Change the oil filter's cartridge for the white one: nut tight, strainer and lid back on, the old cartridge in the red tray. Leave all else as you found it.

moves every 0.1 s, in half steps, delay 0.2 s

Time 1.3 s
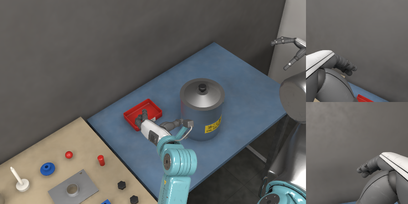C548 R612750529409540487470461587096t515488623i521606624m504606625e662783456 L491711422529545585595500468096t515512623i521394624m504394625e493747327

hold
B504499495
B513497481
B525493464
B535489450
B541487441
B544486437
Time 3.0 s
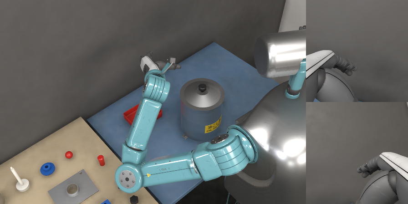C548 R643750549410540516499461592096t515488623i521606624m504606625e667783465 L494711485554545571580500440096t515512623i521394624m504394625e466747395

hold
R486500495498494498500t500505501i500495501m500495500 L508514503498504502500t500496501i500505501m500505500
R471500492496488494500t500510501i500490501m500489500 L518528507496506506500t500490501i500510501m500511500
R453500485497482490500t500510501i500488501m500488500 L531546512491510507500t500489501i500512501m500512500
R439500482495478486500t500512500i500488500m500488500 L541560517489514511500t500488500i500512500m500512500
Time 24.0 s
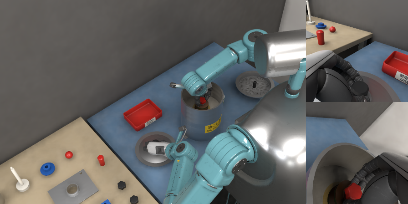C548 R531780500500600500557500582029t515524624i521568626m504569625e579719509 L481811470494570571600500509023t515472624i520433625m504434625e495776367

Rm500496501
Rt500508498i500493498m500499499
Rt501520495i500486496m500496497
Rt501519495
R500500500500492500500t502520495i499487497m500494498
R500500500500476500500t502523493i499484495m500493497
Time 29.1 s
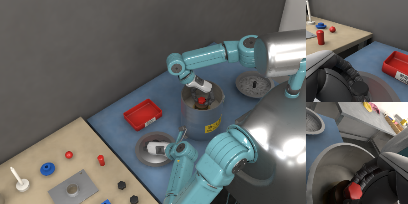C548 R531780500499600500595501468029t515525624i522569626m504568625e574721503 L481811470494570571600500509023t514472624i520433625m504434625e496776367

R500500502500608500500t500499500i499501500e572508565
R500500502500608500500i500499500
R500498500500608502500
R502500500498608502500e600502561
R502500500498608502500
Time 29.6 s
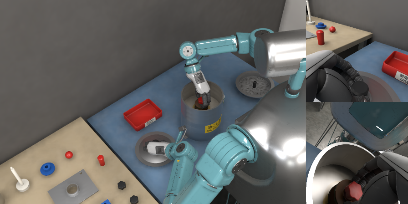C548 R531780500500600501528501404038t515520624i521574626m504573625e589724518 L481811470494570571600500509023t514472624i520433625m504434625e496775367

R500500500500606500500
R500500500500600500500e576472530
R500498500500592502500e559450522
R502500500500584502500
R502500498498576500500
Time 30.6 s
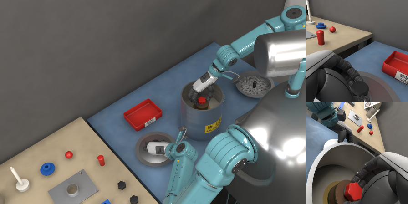C548 R531780499502600501402502480037t515520624i521573626m504573625e619713531 L481811470494570571600500509023t514472624i520433625m504434625e496776367

R498498502500604502500
R498498502500608502500
R498500502500610500500e414524464
R498500500502608498500
R500500498502608498500e411512450
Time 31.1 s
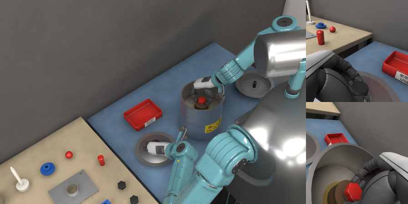C548 R531780500500600499423501563037t515520624i521573626m504573625e609721528 L481811470494571571600500509023t514472624i520433625m504434625e495776367

R502502498500608498500e416482448
R500502500500608498500e422464446
R500500500500608498500e437486449
R500498500500604500500e449500454
R500500500502568500500
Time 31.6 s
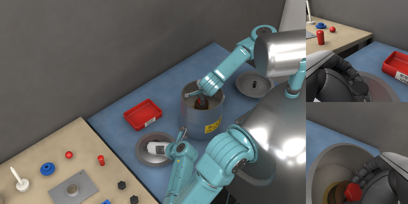C548 R531780500500600499510501600037t515520624i521573626m504573625e587720516 L481811470494571571600500509023t514472624i520433625m504434625e496776367

R500500500502526500500
R500500500500504500500
hold
R500500500
Rt500505500i500494500m500495500
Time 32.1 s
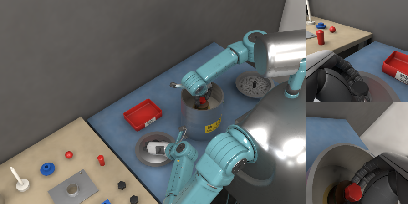C548 R531780500500600499557500582037t515520624i521573626m504573625e580721510 L481811470494571571600500509023t514472624i520433625m504434625e495776367

Lt502477493i500516495m501508497
Ri500494500m500495500
Rt500504500i500494500m500495500
Rt500499500i500499500m500495500
Rm500494500 L500500500
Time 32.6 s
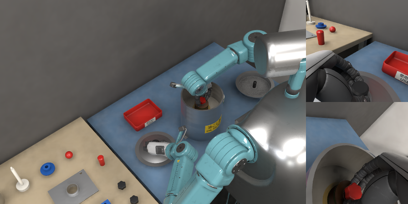C548 R531780500500600499557501582028t515524624i521568626m504568625e580721510 L481811470494571571600500509023t515472624i521434625m504434625e495776367

Rt501508498i499493498m500498499
Rt502518496i499487497m500496498
R498502498500480500500t502520495i499486496m500496497e506486506
R500502500500440500500m500495497e524488524
R500500500500406500500t501518495i500486496m500494498
R500500500500394500500t501520494i500485495m501493498
R500500500500392500500t501522493i499483495
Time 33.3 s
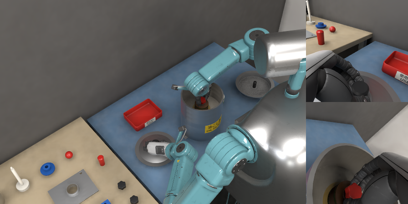C548 R531780500500600500540500592024t516526624i521566626m504565625e582719512 L481811470494570571600500509024t515473624i521434625m504434625e495776367

R500500500500392500500t501525492i499482494m501492497
R500500500498392500500
R502500500498392500500e585476544
R502500500500390500500t503526492
R502500502500392500500e578478528
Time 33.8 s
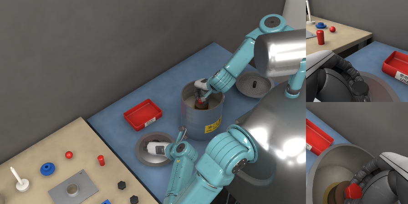C548 R531780500501600500446501584024t515526624i522565626m504565625e599713524 L481811470494570571600500509023t515472624i521434625m504434625e496775367

R502502502500398498500
R500502502498412498500
R500502502498424500500e516468501
R502500502498430500500
R500500502500436500500
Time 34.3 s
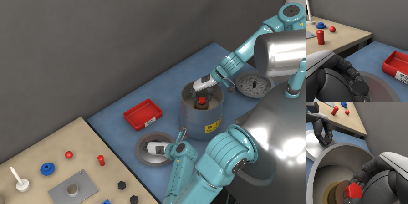C548 R531780499501600501400501506023t515527624i523565626m504565625e615707530 L481811470494570571600500509023t515472624i521434625m504434625e496775367

R498500502500440500500e500532504
R498500502500440500500e505576508
R498500502500426500500e496604504
R500500502500410500500
R500500502500400500500
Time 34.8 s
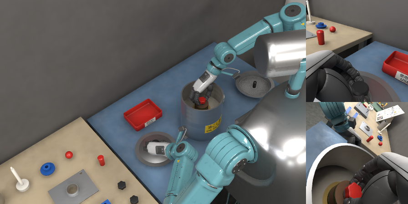C548 R531780499500600501413501450023t516527624i523565626m504565625e616710531 L481811470494571571600500509023t515472624i521434625m504434625e496775367

R500500502500394500500
R500500502500390500500
R498500502500390498500
R498500500502390498500e398492437
R498500500502390500500
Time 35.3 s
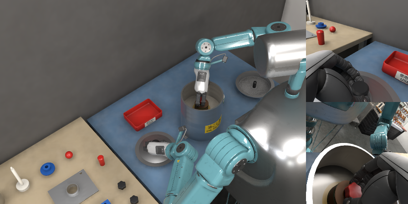C548 R531780500499600500484500401023t516527624i523565626m504565625e602725525 L481811470494571571600500509023t515472624i521434625m504434625e495776367

R498500500502390500500
R500500500502390498500e429484433 Lt503477493
R500500500502390498500
R498500500502390498500
R498500500502418500500
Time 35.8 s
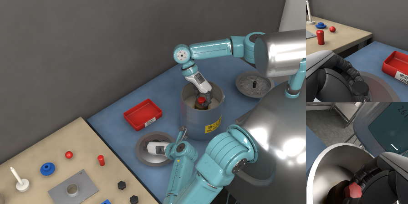C548 R531780500498600499574500433023t516527624i523565626m504565625e579722509 L481811470494570571600500509023t515472624i521434625m504434625e496776367

R500500500504460500500
hold
hold
R498500500500502500500t501518495i498487496m500494498
R498500500500506500500t500505499i499496499m500498499
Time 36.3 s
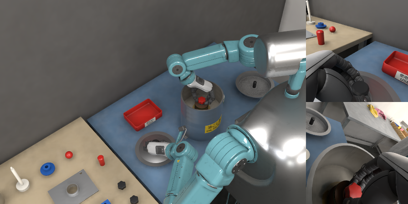C548 R531780500499600499599501483023t516527624i523565626m504565625e574720504 L481811470494571571600500509023t515473624i521434625m505435625e495776367

R500500500500508500500t500499500i500501500m500501500
R500500500500514500500t500499500m500501500
R500500500500548500500t501498500i500502500m500502500e505502508
R500500500500584500500t501498500i500502500m500502500
R500500500500604500500t501494500i500506500m500506500
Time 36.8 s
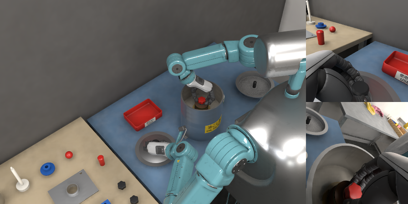C548 R531780500499600499597501477027t515525625i523567626m504567626e574721504 L481811470494570571600500509023t515473624i521434625m505435625e495776367

R500502500500608500500t500496500i499506499e554512556
R500500500500608500500i499504500
R502500500500606500500t499500500i499501500
R502500500498606500500i499499500e592506565
R500500502498608500500
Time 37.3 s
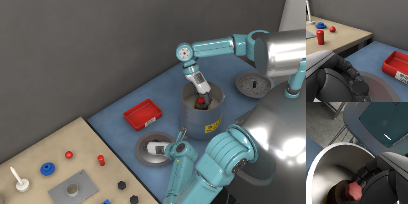C548 R531780500499600501544501410038t516520625i522574626m504573626e586723515 L481811470494570571600500509023t515473624i521434625m505435625e496775367

R500498500500608500500
R502498500500606502500e593486541
R502500500500598502500
R500500500500590502500
R500500498500584502500e537452513
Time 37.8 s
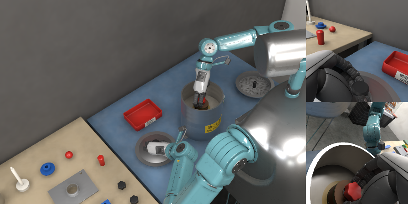C548 R531780500501600501451502413037t515521625i521573626m504573626e610723528 L481811470494570571600500509023t515473624i521434625m505435625e496775367

R502500498500580500500
R502500498498576500500e512474503
R500500498498576500500
R500500500500580502500
R498498500500584502500
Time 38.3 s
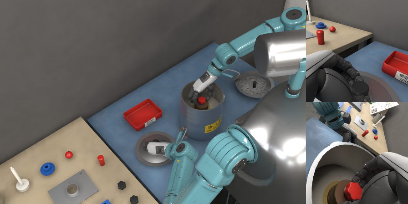C548 R531780500501600501404502471037t515521625i521573626m504573626e619713531 L481811470494570571600500509023t515473624i521434625m505435625e496775367

R498498502500594502500
R496498502500604500500e439524482
R498500500500608500500
R498500500502608500500e412520464
R500500500502608500500
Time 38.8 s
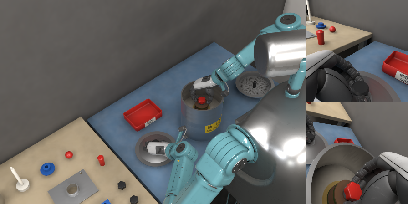C548 R531780500501600500413501549037t515521625i521573626m504573626e612719529 L481811470494571571600500509023t515473624i521434625m505435625e496775367

R500502500500610498500e413510450
R500502498500608498500e418476448
R500500498502608498500e424464446
R500498500502608500500e437490449
R500498500500602500500e453506457
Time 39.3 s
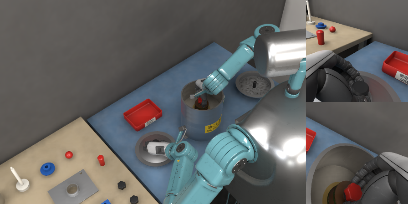C548 R531780500500600499492501600037t515521625i521573626m504573626e590721518 L481811470494571571600500509023t515473624i521434625m505435625e496775367

R500500500500564500500
R500500500500524500500
hold
L500500500
hold
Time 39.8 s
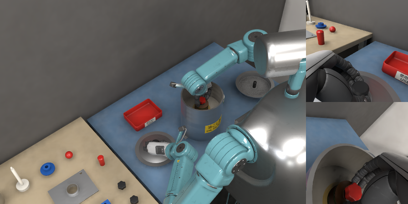C548 R531780500500600499557501582037t515521625i521573626m504573626e580720510 L481811470494570571600500509023t515473624i521434625m505435625e495776367

Rt500506500i500494500m500494500
hold
Ri500494500
Rt500500499i500494500m500494500
Ri500499500m500494500
Rt500502499i500498499m500499499
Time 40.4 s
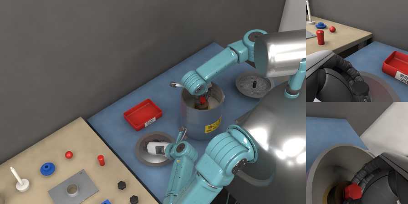C548 R531780500500600499557501582028t515525625i521568626m504568626e580720510 L481811470494570571600500509023t515473624i521434625m505435625e495776367

Rt501513498i500493498m500498498
Rt502522495i500487496m500496497
Rt502520495m500494498
Rt501518495
R500500500500476500500t501518495i499487496m501494498
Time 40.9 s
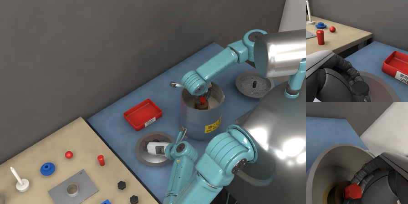C548 R531780500500600499557501582025t516527624i522566625m504566625e580720510 L481811470494570571600500509023t515473624i521434625m505435625e495776367

R500500500500434500500e526490526
R500500500500404500500t501519495i499486496m501494498
R500500500500392500500t502521494m500493498
R500500500500392500500t502523492i499484495m500492497
R500500502500392500500t503526491i498483494
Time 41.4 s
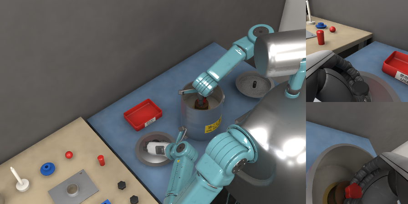C548 R531780500500600499510501599024t515526624i522566625m504566625e585718514 L481811470494570571600500509023t515473624i521434625m505435625e496775367

R500500502500392500500e581474548 Lt501476492m500507497
R502500502500392500500
R502500502500392500500e586478536
R502500502498392500500
R500500502498400500500
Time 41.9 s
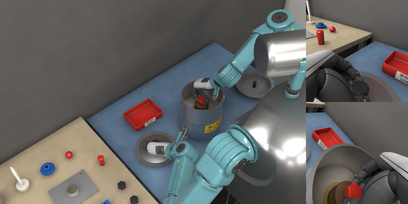C548 R531780499501600500422500563024t516527624i520566625m503565625e604711526 L481811470494570571600500509023t515473624i521434625m504435625e496775367

R500500502498414500500t501525492i500482494m501492497e532472506
R500500502500424500500
R500500502500430500500
R500500502500436500500
R498500502500440500500e500534504
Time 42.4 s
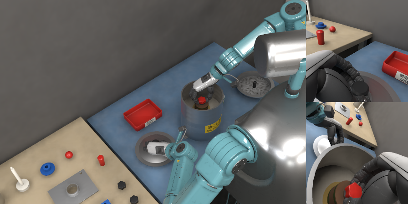C548 R531780499501600501401501486024t516527624i521566625m504565625e616704530 L481811470494570571600500509023t515472624i521434625m504435624e495776367

R498500502500438500500e503578508
R498500502500424500500e494606502
R500500502500410500500
R500500502500400500500
R498500502500394500500
